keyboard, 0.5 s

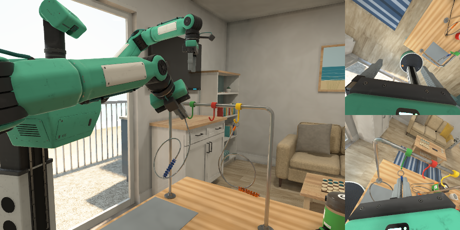R 35 82 728, 46 63 62, 88 -43 -21, 4. L 93 -99 1083, 0 100 0, -21 0 -98, 110. Base. Camera 433, 0 12 99, 100 -1 0

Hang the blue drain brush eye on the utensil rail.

R> d9 f11 w13 i3 l2 x4
